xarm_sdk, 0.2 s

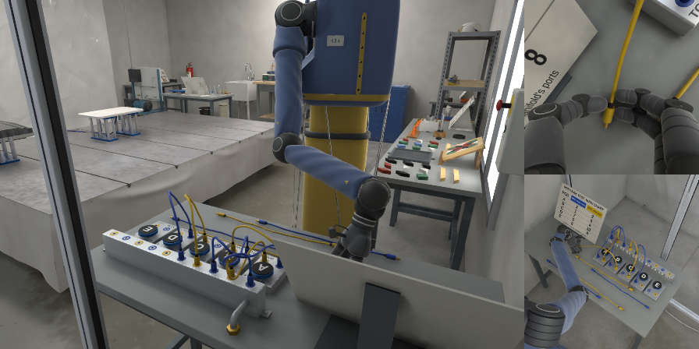R 862 -26 13, 22 -28 -93, -95 -27 -15, 10, tips 0 -18 158, 15 14 160, -15 15 160. Base. Camera 1641 -108 605, -93 -15 -34, -16 99 0
arm.set_servo_cartesian([862.0, -26.1, 13.1, -171.1, -19.0, -77.1])
arm.set_gripper_position(56)
arm.move_thumb(0.0, -17.9, 158.3)
arm.move_index(15.2, 14.4, 160.1)
arm.move_middle(-15.2, 14.8, 159.7)
base.move(0.0, 0.0, 0.0)

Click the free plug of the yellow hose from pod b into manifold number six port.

arm.set_servo_cartesian([861.9, -26.1, 13.4, -171.1, -18.9, -77.1])
arm.set_gripper_position(15)
arm.move_thumb(0.0, -13.9, 158.3)
arm.move_index(15.2, 9.4, 160.1)
arm.move_middle(-15.2, 10.9, 159.7)
